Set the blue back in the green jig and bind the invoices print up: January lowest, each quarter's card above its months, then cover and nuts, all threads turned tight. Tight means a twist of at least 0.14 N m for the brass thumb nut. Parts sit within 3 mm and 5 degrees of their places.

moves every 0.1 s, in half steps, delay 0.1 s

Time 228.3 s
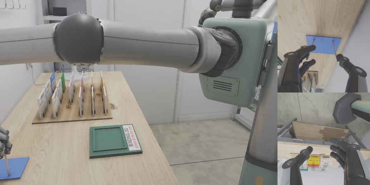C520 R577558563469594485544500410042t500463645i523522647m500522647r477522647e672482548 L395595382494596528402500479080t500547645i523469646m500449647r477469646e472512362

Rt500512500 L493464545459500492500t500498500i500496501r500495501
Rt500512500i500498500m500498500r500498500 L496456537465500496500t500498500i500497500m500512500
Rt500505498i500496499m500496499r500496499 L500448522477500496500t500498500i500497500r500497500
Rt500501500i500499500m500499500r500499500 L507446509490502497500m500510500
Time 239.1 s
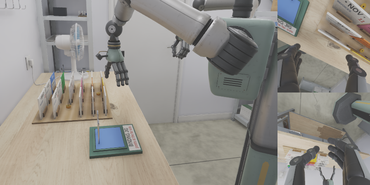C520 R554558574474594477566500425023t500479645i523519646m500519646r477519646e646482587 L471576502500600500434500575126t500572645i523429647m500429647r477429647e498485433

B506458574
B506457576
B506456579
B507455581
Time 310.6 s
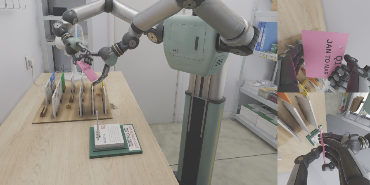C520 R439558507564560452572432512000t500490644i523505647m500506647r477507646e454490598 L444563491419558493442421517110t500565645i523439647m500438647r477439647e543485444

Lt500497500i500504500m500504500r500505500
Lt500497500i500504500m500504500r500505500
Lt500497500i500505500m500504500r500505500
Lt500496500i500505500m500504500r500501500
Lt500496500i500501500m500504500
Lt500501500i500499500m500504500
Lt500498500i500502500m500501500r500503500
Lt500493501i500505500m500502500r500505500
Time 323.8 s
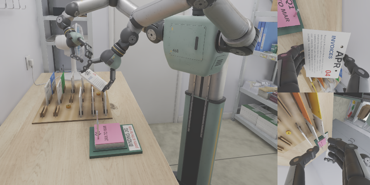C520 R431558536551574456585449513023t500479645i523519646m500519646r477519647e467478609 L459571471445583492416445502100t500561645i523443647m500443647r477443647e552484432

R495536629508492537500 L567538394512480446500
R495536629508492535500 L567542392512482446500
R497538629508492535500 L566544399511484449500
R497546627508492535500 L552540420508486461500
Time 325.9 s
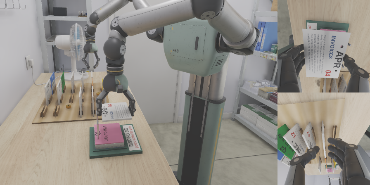C520 R426584594508594467598500522022t500479645i523519646m500519646r477519647e489473626 L481588438501600500402501479100t500561645i523443647m500443647r477443647e551492427

R504520504 L488500497
R502538502 L477502496500500502500
R502550500 L471502495
R502544500 L477500494
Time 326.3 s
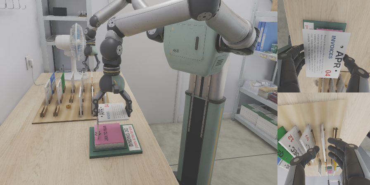C520 R426591594508594467598500522022t500479645i523519646m500519646r477519647e485477628 L476588437500600501402500479100t500561645i523443647m500443647r477443647e548494430

R504530502 L490500497
L500502498
R506500499 L504506500498500502500
L504508500
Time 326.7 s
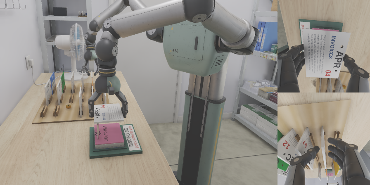C520 R426596594508594467598500522022t500479645i523519646m500519646r477519647e484479628 L474589436500600500402500479100t500561645i523443647m500443647r477443647e546495431

L504508500
L502504500
hold
hold
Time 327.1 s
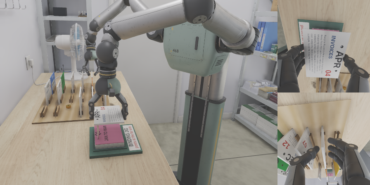C520 R426596594508594467598500522022t500479645i523519646m500519646r477519647e484479628 L474591436500600500402500479100t500561645i523443647m500443647r477443647e546495431

R504496500
hold
hold
Rt500502500i500499500m500499500r500498500 L504510500
Rt500505500i500495500m500496500r500495500 L504524500
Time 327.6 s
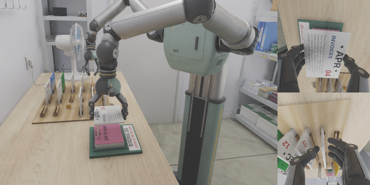C520 R426596594508594467598500522022t500479645i523519646m500519646r477519647e484479628 L474591436500600500402500479100t500561645i523443647m500443647r477443647e546496431

Rt500505500r500495500 L504544502
Rt500505500i500495500m500496500r500495500 L504556502
Rt500505500i500495500m500496500r500495500 L504560502
Rt500505500i500495500m500496500r500495500 L502550500
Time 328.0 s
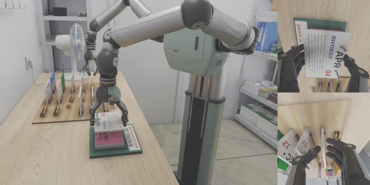C520 R426596594508594467598500522013t500484645i523515646m500515646r477514647e484479628 L474602437500600500402500479100t500561645i523443647m500443647r477443647e544503430

Rt500505500i500495500m500496500r500495500 L504530500
Rt500505500i500495500m500496500r500494500 L504512502
Rt500505500i500495500m500496500r500494500
Rt500500499i500495500m500496500r500499499
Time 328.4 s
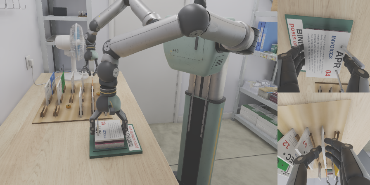C520 R426596594508594467598500522005t500488645i523509647m500511646r477509647e484479628 L474608437500600500402500478100t500561645i523443647m500443647r477443647e543506430

Rt500500499i500500499m500496500r500500499
Ri500501499m500495500 L502498500
R502494500t500505498i500498499m500500499r500497499 Lt500491501i500505500m500504500r500506500
R502476500t500509497i500495499m500499499r500495499 Lt500497500i500502500m500501500r500502500
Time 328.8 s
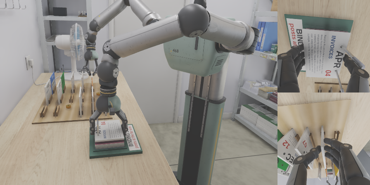C520 R426595594508594467598500522003t500487645i523509646m500508647r477509647e484479628 L474608436500600500402500478101t500561645i523443647m500443647r477443647e543506430

R504452500t500513495i500493498m500496498r500493498 Lt500501500i500499500m500499500r500499500
R506414499i500493498m500495498r500493497
R508386501500498500500r500492497 Lt500501500i500499500m500499500r500499500
R520384502 L506492499i500499500m500499500r500499500
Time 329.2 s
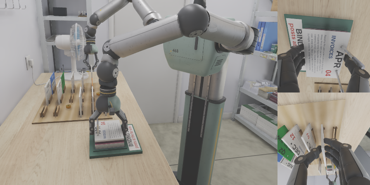C520 R426579595507594467598500522002t500489645i523508647m500508646r477508647e491470626 L474608437500600500402500478104t500563645i523442647m500442647r477442647e543506430

R530398501i500493497e552466497 L504480500t500502500i500497500m500497500r500497500
R527434485497502494500e527496509 L502442500t500506500i500493500m500493500r500493500
R520468460497502486500e491514509 L500408504500500502500t500508500i500490500m500490500r500490500e511442513
R514486422496504478500e455520497 L498394520499502508500t500505501i500491500m500491500r500491500
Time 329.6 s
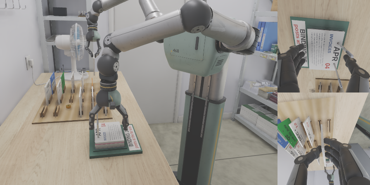C520 R432564591511593466598496521002t500489645i523507647m500508646r477508647e498467627 L474596437499600500402499478115t500568645i523436647m500436647r477436647e545498430

R509490391495506470500 L494400539496506519500t500505500i500494500m500494500r500494500
R511492374495506468500 L491416565493512533500t500502500i500497500m500497500r500497500
R512490368494506466500 L488428592490516543500
R512488366494506466500 L483430608489518551500
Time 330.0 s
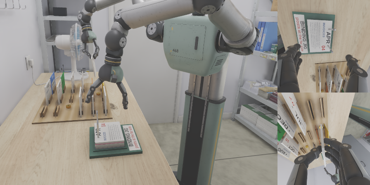C520 R434562564531588463595474517002t500489645i523507647m500508646r477508647e483472621 L471577451476597495404475487125t500572645i523429647m500429647r477429647e555486428

R511490372492508467500 L481434611490518553500
R510492370492508467500 L478436615490520553500
R508492370492508467500e428538447 L472442614490520553500e489474533
R508490370492508467500 L461452607489518551500
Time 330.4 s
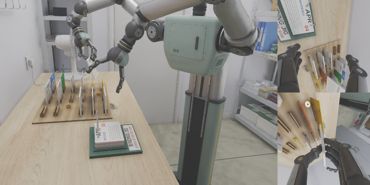C520 R436560536550576458586451514002t500489645i523507647m500508646r477508647e467480611 L464564475440579492420440504126t500572645i523429647m500429647r477429647e556479431

R510490370493508469500 L454462597489516549500
R510492384493508471500 L453480571492512537500
R508492405493508475500 L460494544497508524500
R506494439494506485500 L476502521499506512500
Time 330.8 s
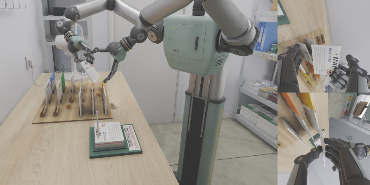C520 R439558511563562454574433512002t500489645i523507647m500508646r477508647e455489600 L453558491420559494440421515126t500572645i523429647m500429647r477429647e548480440

R505496471 L494502505
L502498500500500502500
R506496499498500500500
hold
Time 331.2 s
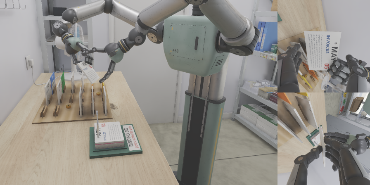C520 R439558507564560452572432512002t500489645i523507647m500508646r477508647e454491599 L451559491419558495442420516126t500572645i523429647m500429647r477429647e547481440

hold
hold
Rt500510496i500493497r500492496
L502502502500498500500t500496500i500503500m500503500r500503500
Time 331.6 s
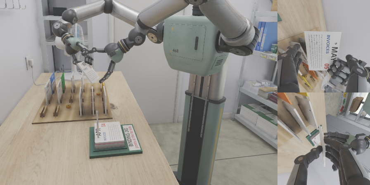C520 R439558507565560452572432512002t500489645i523507647m500508646r477508647e453491599 L451559491419558495442420516126t500572645i523429647m500429647r477429647e547481440

L496510504504496500500t500494500i500505500m500505500r500505500
L486516505506496497500
R502498500 L478522502504496498500t500496500i500504500m500504500r500504500
L480518498t500497500i500504500m500504500r500504500
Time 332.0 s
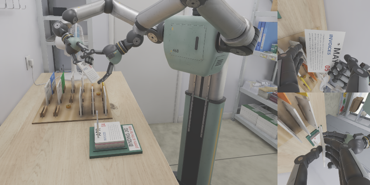C520 R439558507564560452572432512002t500489645i523508647m500508646r477508647e453491599 L448563492420559494441420512115t500567645i523434647m500434647r477434647e544485442

L490510499i500504500m500504500r500504500
L500502500t500498500i500504500m500504500r500504500
Lt500497500i500504500m500504500r500504500
Lt500497500i500504500m500504500r500504500
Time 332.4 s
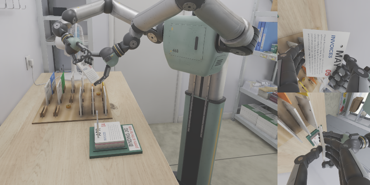C520 R439558507564560452572432512002t500489645i523508647m500508646r477508647e453491599 L446564492420559494440420512107t500564645i523439647m500439647r477439647e543486442

Lt500497500i500504500m500504500r500504500
Lt500497500i500504500m500504500r500504500
Lt500502500i500499500m500504500r500504500
Lt500498500i500501500m500501500r500501500
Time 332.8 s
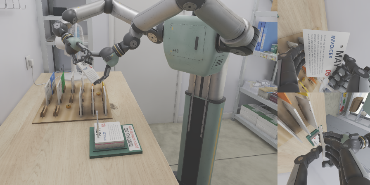C520 R439558507565560452572432512002t500489645i523508647m500508646r477508647e453491599 L446564492420559494440421512103t500564645i523442647m500443647r477443647e543486442

Lt500493501i500502500m500501500r500502500
Lt500487502i500505501m500503501r500503501
Rt500505498i500496498m500498499r500496498 Lt500487502i500505501m500505501r500505501
Rt500501500i500499500m500499500r500499500 Lt500487502i500508501m500507501r500507501
R502496502t500499500i500501500m500501500r500501500 Lt500488501m500508501r500508501
Rm500501500
Rt500499500i500501500m500501500r500501500
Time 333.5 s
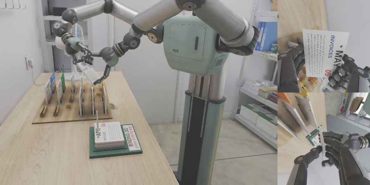C520 R439558507565560452572432512004t500487646i523509647m500509647r477509647e454491599 L446564492420559494441420512101t500561646i523442647m500442647r477443647e543486442

Ri500501500m500502500r500501500
R500492504t500495500i500505500m500505500r500505500
R493484509t500491499i500509500m500508500r500509500
R490480517500500504500i500509499m500508500r500509499 L507500493502498496500
R490482523501498510500t500495500m500506500 L518504478503496490500e509496491
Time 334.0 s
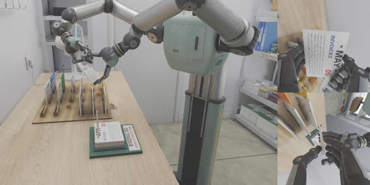C520 R437556509564560452572432512015t500482645i523515647m500515647r477514647e454490599 L446564492420560494440421512101t500561645i523442647m500443647r477443647e543486442

R509496525504494524500i500503500 L533512452504494479500e520492476
R537520522508492539500 L550522424506490465500e530494461
R558542518508490553500t500501500 L562528405509486455500
R570560517508488559500 L570532396511484449500
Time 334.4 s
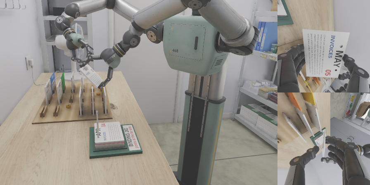C520 R440559514551574457585449513023t500478645i523519647m500519647r477519646e461483605 L454569479434575492425434504101t500561645i523443647m500443647r477443647e550484434

R572572517510488559500 L568534396510484447500
R568586517510488557500 L565536395510484447500
R556580514507490548500 L563538393511484449500
R539560510506494534500 L563542393509484449500e495514494
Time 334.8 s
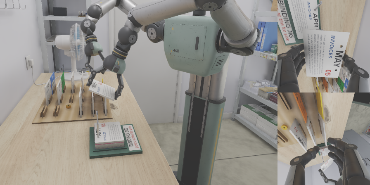C520 R454576518519592465597488520022t500479645i523519647m500519647r477519646e466481611 L469577457468594494406467489101t500561645i523443647m500443647r477443647e555487427

R525536505504498520500 L559542407507486455500
R512516503 L545538431506490465500
R504502502500500502500 L530528459504494477500
L512512485
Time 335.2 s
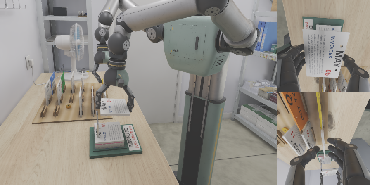C520 R457584519508594467598500522022t500479645i523519647m500519647r477519646e465481610 L481586439497600499402497479101t500561645i523443647m500443647r477443647e553491427

L506504497
hold
hold
hold
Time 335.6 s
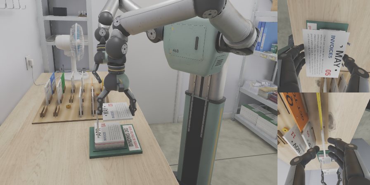C520 R457583519508594467598500522022t500479645i523519647m500519647r477519646e465481610 L482587438499600499402499479101t500561645i523443647m500443647r477443647e552491427

R502510500 L494498499
R500522502500498500500 L486500497
R500540502 L475502495500500498500
R502552502 L467502491
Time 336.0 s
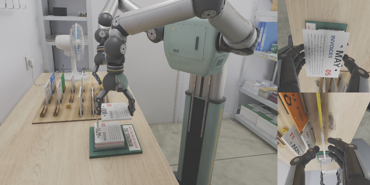C520 R457587519508594467597500523022t500479645i523519647m500519647r477519646e463483608 L479588438500600499402499479101t500561645i523443647m500443647r477443647e549492429

R504546502 L473502495502502500500
R504530500 L487502495
R504512500 L500502498
R504502500 L504504500
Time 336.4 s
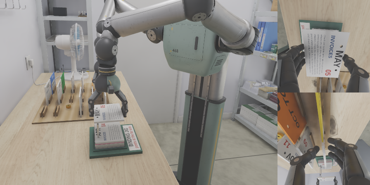C520 R457596519508594467597499523022t500479645i523519647m500519647r477519646e459486606 L474589436501600500402501480101t500561645i523443647m500443647r477443647e546494432

L504508502
L502508500
L502504500
hold
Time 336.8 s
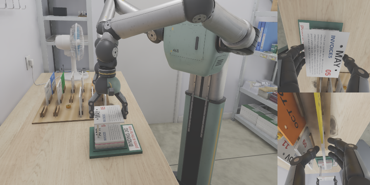C520 R457596519508594467597500523022t500479645i523519647m500519647r477519646e459486606 L474590436500600500402500480101t500561645i523443647m500443647r477443647e546495432

hold
Rt500503500i500498500m500498500r500499500 L504510500
Rt500506500i500495500m500495500r500496500 L504524500
Ri500495500m500495500 L504544500
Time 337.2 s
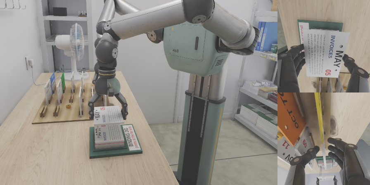C520 R457596519508594467597500523020t500480645i523518647m500518647r477519646e459486606 L474592436500600500402500480101t500561645i523443647m500443647r477443647e545497431

Rt500506500i500494500m500495500r500496500 L504556500
Rt500506500i500494500m500495500r500496500 L504554502
Rt500506500i500494500m500495500r500496500 L504544500
Rt500506500i500494500m500495500r500496500 L506526499
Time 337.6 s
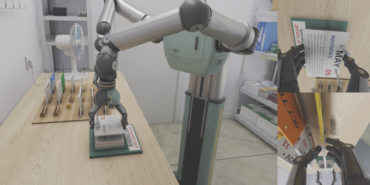C520 R457596519508594467597500523008t500487645i523512647m500512647r477514646e459486606 L474604436500600500402500480101t500561645i523443647m500443647r477443647e543504431

Rt500506500i500494500m500495500r500495500 L504510502
R504498502t500501499i500499499m500497499r500495500 L504500502
Rm500499499r500495500
Rt500505498i500496499m500497499r500499500
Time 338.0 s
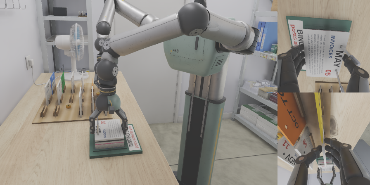C520 R457596519508594467597500523003t500489646i523510648m500510647r477510647e460486606 L474606436500600500402500480101t500561645i523443647m500443647r477443647e543505430

Rt500510497i500494499m500496499r500499499
R502494500t500514495i500492498m500494498r500497498 Lt500491501i500506500m500505500r500505500
R504476500t500514494m500493497r500495497 Lt500497500i500502500m500502500r500502500
R504450500i500491496 Lt500501500i500499500m500499500r500499500
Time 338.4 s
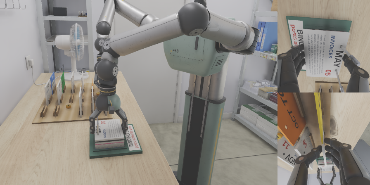C520 R457595519508594467597499523002t500490646i523509648m500510647r477510647e460486607 L474606436500600500402500480101t500561645i523443647m500443647r477443647e543505430

R504414500
R510386501 Li500499500m500499500r500499500
R523384504 L504492500t500501500i500499500m500499500r500499500
R526400503500500498500 L504480500t500503500i500497500m500497500r500497500
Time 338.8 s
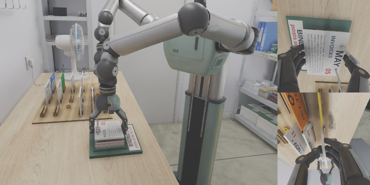C520 R458576520508594467597500522001t500491646i523508647m500509647r477510647e470478614 L474606436500600500402500480104t500563645i523441647m500441647r477442647e543504430

R514434499499502490500 L502444500t500506500i500493500m500493500r500493500
R493466491498504478500i500493497r500493497 L500410504498500502500t500506500i500491500m500491500r500490500
R466482481494506462500 L496398523497504510500t500507500i500491500m500491500r500491500
R447484471491510451500 L493406547496508521500i500494500m500494500r500494500e538436494
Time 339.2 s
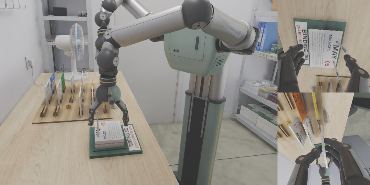C520 R459564519518592465597489520001t500491646i523508647m500509647r477510647e470478614 L474592437498600499402498480117t500568645i523434647m500434647r477433647e547494430

R436484468490512443500 L488418574494512535500
R436484466492512441500 L484426598493516547500
R440484468492512443500 L483432610492518553500
R447486471491512451500 L482434613492518555500
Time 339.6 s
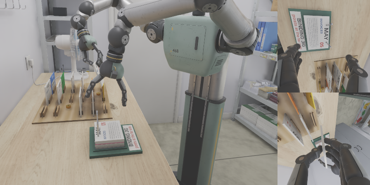C520 R446560511551575458585450514001t500491645i523508647m500509647r477510646e459485603 L469575455470595495405469491125t500572645i523429647m500429647r477429647e556484427

R464490484492508467500 L478438613492518553500
R483494492496504480500 L470442612492518553500e489480527
R496494496 L461454607491518551500e472490539
R502496500498502498500 L454468593493516547500e462504540
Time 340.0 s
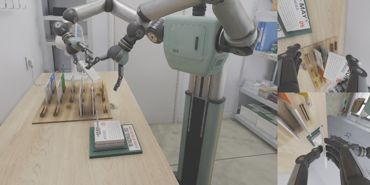C520 R439558507564560453572432512001t500491645i523509647m500509647r477510646e454490598 L462562479434575494425435507126t500572645i523429647m500429647r477429647e555479433

L455486567496512535500
L464498538498508520500
L479502514499504510500
L494502503
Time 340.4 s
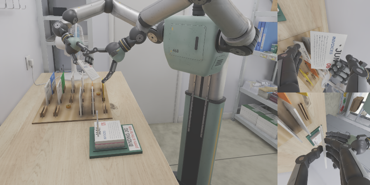C520 R439558507564560452572432512001t500491645i523509647m500509647r477510646e454491599 L452559491420560498441421515126t500572645i523429647m500429647r477429647e548482438

hold
L504498500
hold
hold
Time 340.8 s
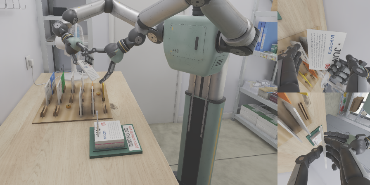C520 R439558507564560452572432512001t500491645i523509647m500509647r477510646e454491599 L451559491419559498442420515126t500572645i523429647m500429647r477429647e548482438

hold
hold
L496502502494496499500t500496500i500503500m500503500r500503500
L488504505489492495500t500494500i500505500m500504500r500504500
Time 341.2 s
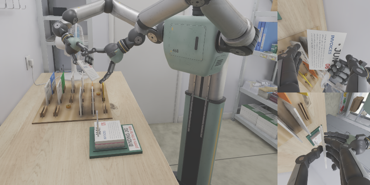C520 R439558507564560452572432512001t500491645i523509647m500509647r477510646e454491599 L451559491419559497441420515126t500572645i523429647m500429647r477429647e547482440

L481510506490492497500m500504500r500504500
L478512502494494499500t500496500i500504500m500504500r500504500
L486510499t500497500i500504500m500504500r500504500
L498504496i500504500r500504500
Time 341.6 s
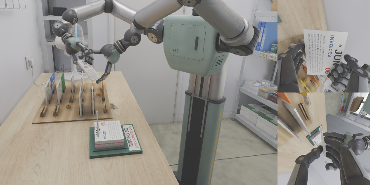C520 R439558507564560452572432512001t500491645i523509647m500509647r477510646e454491599 L446562492421561489439423517114t500566645i523435647m500435647r477435647e542483446

Lt500498500i500504500m500503500r500503500
L504498500t500498500i500504500m500503500r500503500
Rt500511495m500492497r500492497 Lt500497500i500504500m500503500r500503500
Lt500497500i500504500m500503500r500503500
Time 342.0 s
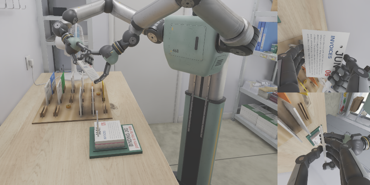C520 R439558507564560452572432512001t500491645i523509647m500509647r477510646e454491599 L446562491421561489439423516107t500564645i523440647m500439647r477439647e542484446

Lt500497500i500504500m500503500r500503500
Lt500500499i500499500m500503500r500504500
Lt500502500m500503500
Lm500504500r500499500
Rt500509496i500495498m500494498r500494498 Lt500496501i500502500m500499500r500499500
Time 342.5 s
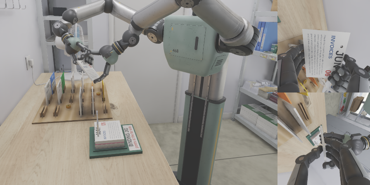C520 R439558507564560452572432512001t500491645i523509647m500509647r477510646e454491599 L446563492421561489438423517104t500564645i523441647m500442647r477442647e542484446

Rt500503499i500498499m500498499r500498499 Lt500490501i500505500m500502500r500503500
Rt500499500i500501500m500501500r500501500 Lt500486502i500507501m500504501r500506501
R502496500 Lm500506501
Rt500499500i500501500m500501500r500501500 Lt500488501i500507501m500508501r500507501
Rm500501500r500501500 Li500508501
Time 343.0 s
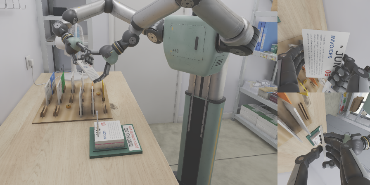C520 R439558507564560452572432512005t500489646i523510648m500511647r477511647e454491599 L446562492421561489439423516101t500560645i523442647m500442647r477442647e542484446

R502496502t500497500i500503500m500503500r500503500
R497490508t500492499i500506500m500506500r500506500
R488482515t500490499i500509499m500508499r500509500 L506498497
R473478531500500504500t500492499i500507499r500507500 L512502485501498494500
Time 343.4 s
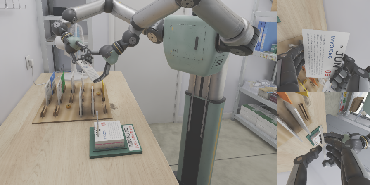C520 R437556509564560452572432512015t500483645i523515647m500516647r477516647e454490599 L446563491421561489439423517100t500560645i523442647m500442647r477442647e542484446

R461478548503498510500t500496500r500504500 L525510467504494483500
R449494570504496518500r500500499 L542520439509490471500
R439512589505494526500r500499500 L555528414512486461500e531500450
R434524601505492530500 L564534399513484454500e533502450
